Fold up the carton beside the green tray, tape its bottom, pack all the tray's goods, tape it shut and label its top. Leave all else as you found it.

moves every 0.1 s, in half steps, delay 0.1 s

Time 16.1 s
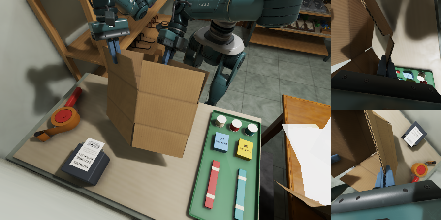C554 R457593363508594468414490449003e467580443 L499608372465576445579555526003e571543350

R496490498504540469500 L542484499499546491500
R497492499504540469500 L543484496500548493500
R499496498502540470500 L543486493501548494500
R499500498503540472500 L544488491503548493500e612496482
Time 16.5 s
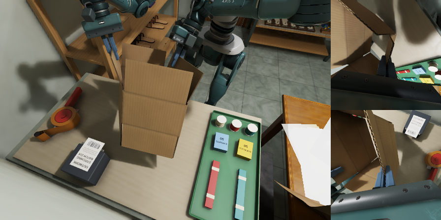C554 R457591363521593469404513476003e468578441 L508605372455579458587548496003e590541345

R500504500501542473500 L542490484504550495500e619504489
R500506500501542473500 L543492482506548494500e618510498
R503502491503542475500 L543492493507544488500e590504506
R506496477503540475500 L542490506508540478500
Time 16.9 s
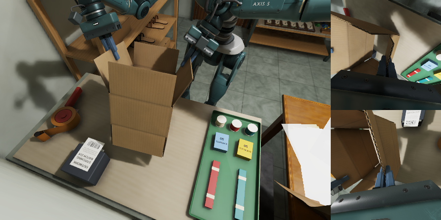C554 R457591363530589464406533505003e469580441 L517603368448583478584544467003e612541344

R512494466504540476500 L539488516502536470500
R516496461502542477500 L535492520500536467500
R523500459503542479500 L530494521499536465500
R528506458503542479500 L529496522498538468500
